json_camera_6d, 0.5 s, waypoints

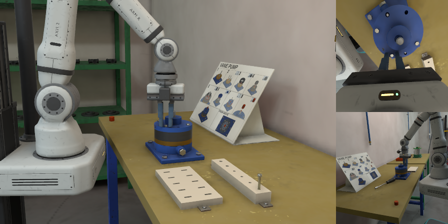R -7 33 1099, 0 98 20, 100 2 -9, 18. Base. Camera 368, 0 -98 -20
{"arm": {"position": [-0.007, 0.033, 1.099], "rotation": [0.096, -0.199, 0.975, 0.995, 0.023, -0.093], "gripper": 0.018}, "base": [0.000, 0.000, 0.000]}

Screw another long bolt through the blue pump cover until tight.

{"arm": {"position": [-0.007, 0.033, 1.099], "rotation": [-0.850, -0.107, 0.515, 0.526, -0.171, 0.833], "gripper": 0.018}, "base": [0.000, 0.000, 0.000]}
